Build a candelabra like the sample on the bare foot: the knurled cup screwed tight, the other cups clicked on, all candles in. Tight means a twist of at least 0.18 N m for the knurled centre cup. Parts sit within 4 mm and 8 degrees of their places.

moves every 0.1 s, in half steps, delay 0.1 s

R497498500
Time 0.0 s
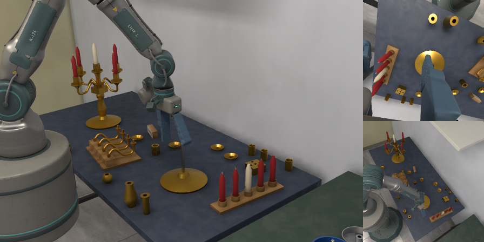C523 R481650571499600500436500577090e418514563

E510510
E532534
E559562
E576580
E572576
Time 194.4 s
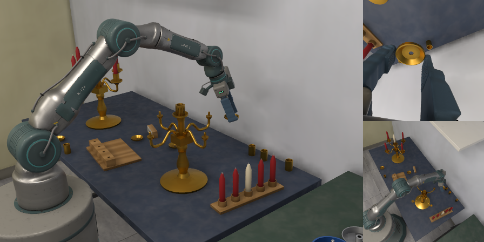C523 R541655638535593513508484598054e446562576

R440440458
R443456467
R451480478
R462496485
R479502493
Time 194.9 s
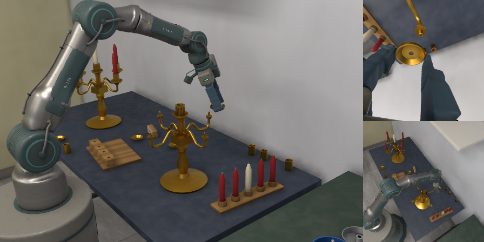C523 R527641628535593512508485598054e433548566

R492500497
hold
hold
hold
R489498508
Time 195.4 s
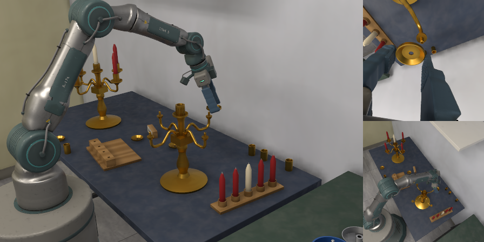C523 R525642627535593511508485599054e432547565

R482500517
R479502521
R481504521
R486508514
R491508505
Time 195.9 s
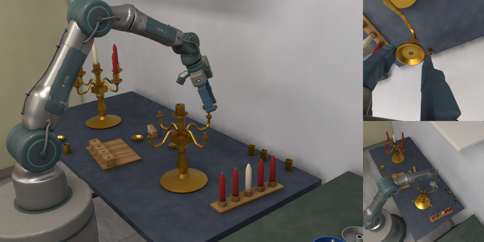C523 R521643632535593511508485599054e431547567

R496506501
hold
hold
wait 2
R498500498
R498506498
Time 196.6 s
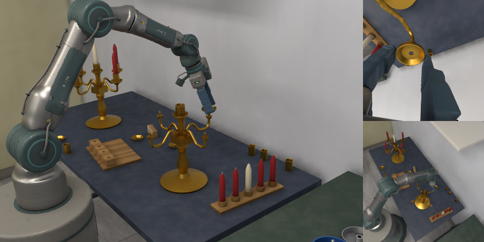C523 R521645632535593511508485599054e431547568

R498510498
R498510498
R498510498
R498510498
R498510498
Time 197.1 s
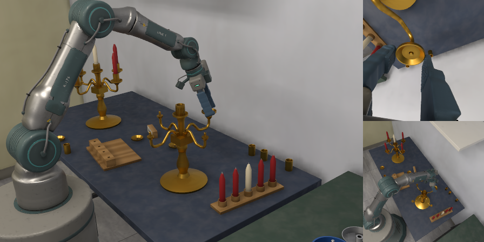C523 R521648632535593511508485599054e431548568

R498508498
R496506499
hold
hold
hold
R500500498500500502511
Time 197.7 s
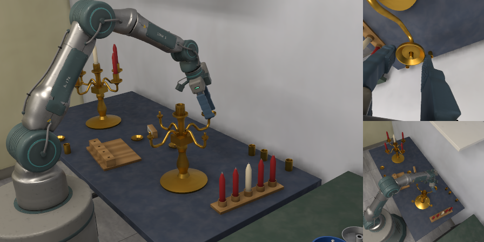C523 R521650632535593511508485599054e432548569

hold
R498498498500500500500
R498498498
hold
hold
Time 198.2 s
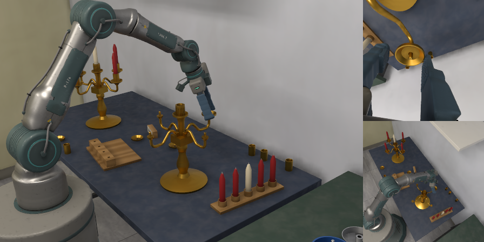C523 R520650632534593511508485599065e432549569

R498478502
R497460508
R483442526500500502500
R468442545501498504500
R449458569501498508500
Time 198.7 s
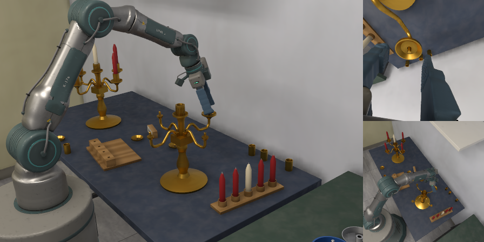C523 R520645633534593511508485599065e430548569

R435482589503498510500
R427512598504498514500
R427534596502498514500
R434556588502498516500
R437570582504496516505
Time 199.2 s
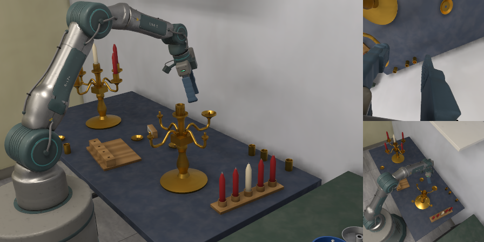C523 R504642656525596513508485598065e428551578

R444584573506496515500
R449592566506498515500
R456600559504498516500
R461604552503496514500
R466604544503496512500
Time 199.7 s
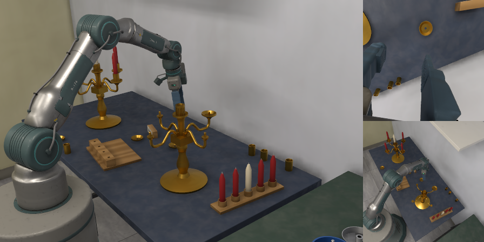C523 R490664675511598515508484598070e431564593

R471598535505498512500
R480586526505500510500
R485572517503498508500
R491556513
R495540508502500502500
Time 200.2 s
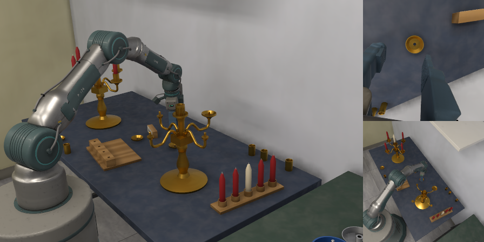C523 R483688684502599517508483598070e435578603

R498520502
R500506498
hold
hold
hold
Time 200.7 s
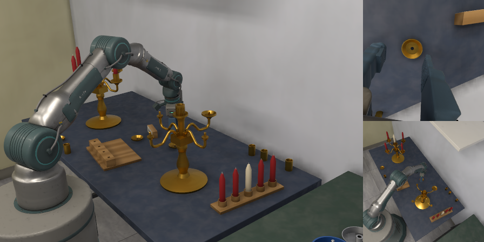C523 R483694685501598517508483598070e436582605

R498516502
R496536506
R497554508
R498554506
R498544500
R500530496
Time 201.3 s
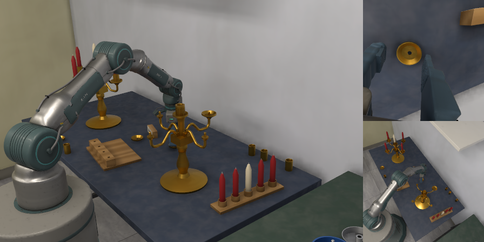C523 R482703687501599517508483598070e437589608

R500514494
hold
hold
R500496496500500500460
R500496496500500500460
R500496498500500500460
